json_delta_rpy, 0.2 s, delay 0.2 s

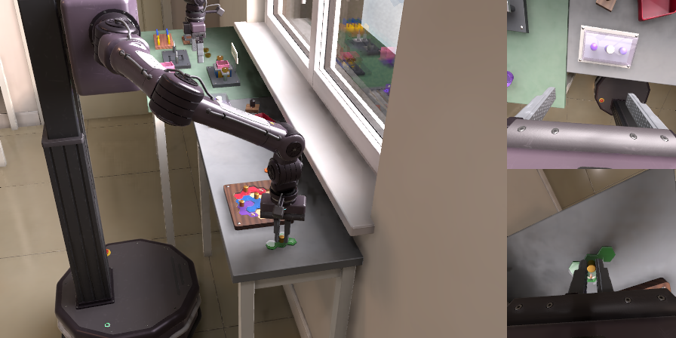R 425 -486 26, 0 0 -100, -94 35 0, 12. L 349 321 234, 0 0 -100, 0 -100 0, 110. Base. Camera 76 -1529 936, 21 82 -54, 97 -25 1

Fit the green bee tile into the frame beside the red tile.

{"right": {"position": {"x": 0.1, "y": 1.7, "z": 21.0}, "rotation": {"roll": 0.1, "pitch": 0.1, "yaw": -0.8}, "grip": 0.00}}
